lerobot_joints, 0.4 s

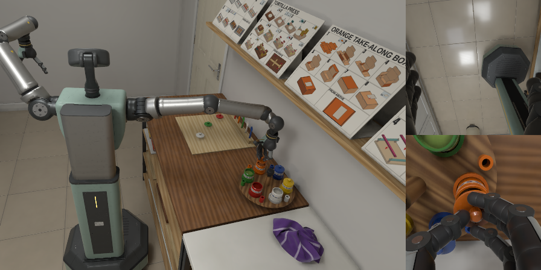R joints 35 114 -116 30 -45 79 20, -104 -884 140, 6 2 -100, 96 26 6, 12, tips 0 -13 144, 23 3 145, 0 17 147, -23 1 145. L joints -18 147 21 88 -83 53 -159, 490 413 319, 0 0 -100, 0 -100 0, 126, tips 0 76 145, 23 -74 147, 0 -74 147, -23 -74 147. Torso joints 686. Base. Camera -1219 -258 1104, 79 -19 -58, -15 -98 12
{"right_j1.pos": 35.3, "right_j2.pos": 114.2, "right_j3.pos": -116.0, "right_j4.pos": 29.5, "right_j5.pos": -44.8, "right_j6.pos": 78.6, "right_j7.pos": 20.3, "right_grip.pos": 10, "right_thumb_x.pos": 0.0, "right_thumb_y.pos": -12.6, "right_thumb_z.pos": 143.8, "right_index_x.pos": 23.0, "right_index_y.pos": 2.6, "right_index_z.pos": 144.7, "right_middle_x.pos": 0.0, "right_middle_y.pos": 17.2, "right_middle_z.pos": 146.8, "right_ring_x.pos": -23.0, "right_ring_y.pos": 1.5, "right_ring_z.pos": 144.9, "left_j1.pos": -18.2, "left_j2.pos": 146.7, "left_j3.pos": 21.2, "left_j4.pos": 87.6, "left_j5.pos": -83.5, "left_j6.pos": 53.0, "left_j7.pos": -158.6, "left_grip.pos": 100, "left_thumb_x.pos": 0.0, "left_thumb_y.pos": 75.7, "left_thumb_z.pos": 144.9, "left_index_x.pos": 23.0, "left_index_y.pos": -74.1, "left_index_z.pos": 146.5, "left_middle_x.pos": 0.0, "left_middle_y.pos": -74.1, "left_middle_z.pos": 146.5, "left_ring_x.pos": -23.0, "left_ring_y.pos": -74.1, "left_ring_z.pos": 146.5, "t1.pos": 685.7, "forward.pos": 0.0, "left.pos": 0.0, "turn_left.pos": 0.0}

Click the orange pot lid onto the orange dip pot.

{"right_j1.pos": 42.1, "right_j2.pos": 112.4, "right_j3.pos": -123.1, "right_j4.pos": 26.7, "right_j5.pos": -39.1, "right_j6.pos": 81.1, "right_j7.pos": 24.2, "right_grip.pos": 0, "right_thumb_x.pos": 0.0, "right_thumb_y.pos": -7.6, "right_thumb_z.pos": 142.8, "right_index_x.pos": 23.0, "right_index_y.pos": 3.4, "right_index_z.pos": 144.7, "right_middle_x.pos": 0.0, "right_middle_y.pos": 7.2, "right_middle_z.pos": 143.8, "right_ring_x.pos": -23.0, "right_ring_y.pos": 1.4, "right_ring_z.pos": 144.9, "left_j1.pos": -18.3, "left_j2.pos": 146.7, "left_j3.pos": 21.2, "left_j4.pos": 87.5, "left_j5.pos": -83.5, "left_j6.pos": 53.0, "left_j7.pos": -158.6, "left_grip.pos": 100, "left_thumb_x.pos": 0.0, "left_thumb_y.pos": 75.7, "left_thumb_z.pos": 144.9, "left_index_x.pos": 23.0, "left_index_y.pos": -74.1, "left_index_z.pos": 146.5, "left_middle_x.pos": 0.0, "left_middle_y.pos": -74.1, "left_middle_z.pos": 146.5, "left_ring_x.pos": -23.0, "left_ring_y.pos": -74.1, "left_ring_z.pos": 146.5, "t1.pos": 685.8, "forward.pos": 0.0, "left.pos": 0.0, "turn_left.pos": 0.0}
